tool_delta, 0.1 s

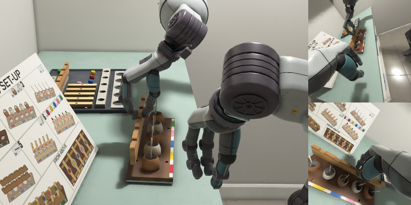R -31 465 1061, -1 100 -4, -100 0 5, 6, tips 21 45 153, 33 72 155, 8 72 154. L 110 418 678, 0 100 1, 41 0 -91, 20, tips 21 -38 153, 30 -78 155, 6 -78 154. Base. Camera 559, 1 38 92, 100 -2 0

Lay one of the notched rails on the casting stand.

R503497504500500500494t502521491i498488496m499489495 L500500499500500500501t500500500i500500500m500500500 B500500500
